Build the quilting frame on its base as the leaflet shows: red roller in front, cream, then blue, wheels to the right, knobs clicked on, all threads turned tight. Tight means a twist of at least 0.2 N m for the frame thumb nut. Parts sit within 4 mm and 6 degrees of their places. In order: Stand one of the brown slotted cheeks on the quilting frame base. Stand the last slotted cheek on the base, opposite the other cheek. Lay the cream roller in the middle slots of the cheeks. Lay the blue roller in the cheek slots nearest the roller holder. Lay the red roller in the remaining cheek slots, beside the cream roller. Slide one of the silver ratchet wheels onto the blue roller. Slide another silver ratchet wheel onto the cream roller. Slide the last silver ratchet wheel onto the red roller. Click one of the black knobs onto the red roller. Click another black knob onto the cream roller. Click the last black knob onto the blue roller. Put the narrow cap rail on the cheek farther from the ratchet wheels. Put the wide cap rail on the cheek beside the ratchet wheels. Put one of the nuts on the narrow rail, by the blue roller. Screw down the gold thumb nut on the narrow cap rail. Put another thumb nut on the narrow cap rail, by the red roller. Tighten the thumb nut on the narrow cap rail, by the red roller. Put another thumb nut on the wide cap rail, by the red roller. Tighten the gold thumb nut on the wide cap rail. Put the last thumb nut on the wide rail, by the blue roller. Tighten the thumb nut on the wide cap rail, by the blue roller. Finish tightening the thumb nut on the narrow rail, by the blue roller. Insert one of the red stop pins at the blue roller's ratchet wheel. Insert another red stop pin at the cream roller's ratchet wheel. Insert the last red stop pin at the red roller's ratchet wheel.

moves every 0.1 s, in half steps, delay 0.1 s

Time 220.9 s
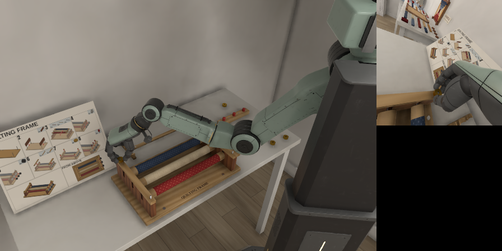C539 R443730481495600500400495502013t517540647i532572649m507573650r487550570e558685465

R500498502502538500500
R500498502500538500500
R500498502500536500500
R500498502502536500500t511535485r500501500
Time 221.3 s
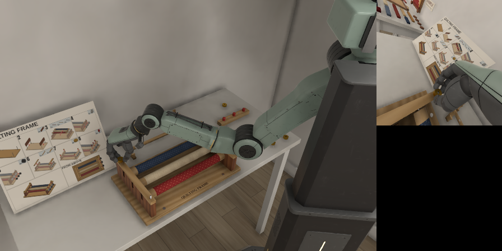C539 R442730481495600501406495532013t515540647i532572649m506573650r487551568e559687460

R500498502502538500500
R502498502500538498500
R502498502500536498500
R502498500500536500500
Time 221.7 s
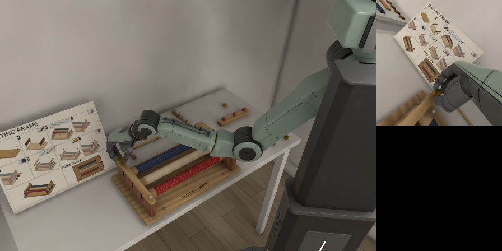C539 R443730482496600502418496557011t516541647i532573649m506568648r487552568e557686457

R498498496500536500500t512535484i495481492m501487493
R498498498502538500500
R498498496502538500500
R498498496500536498500t515535484i496480492
